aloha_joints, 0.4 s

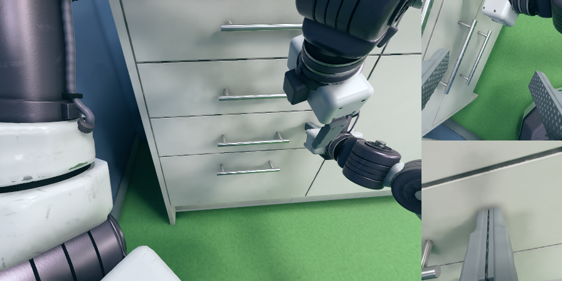R joints 68 15 -65 95 -29 -37 -101, 656 148 58, 67 67 -31, 71 -70 0, 0. L joints 157 19 -114 123 -68 26 -30, 452 118 206, 48 10 -87, -52 -77 -37, 90. Torso joints 169. Head 40 41. Camera 117 55 415, 57 49 -66, 65 -76 0
[2.745, 0.339, -1.992, 2.150, -1.183, 0.451, -0.518, 0.87, 1.188, 0.262, -1.142, 1.667, -0.505, -0.653, -1.765, 0.00, 0.169, 0.703, 0.721]

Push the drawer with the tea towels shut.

[2.744, 0.340, -1.993, 2.149, -1.183, 0.450, -0.519, 0.87, 1.192, 0.246, -1.146, 1.636, -0.495, -0.642, -1.776, 0.00, 0.169, 0.703, 0.723]
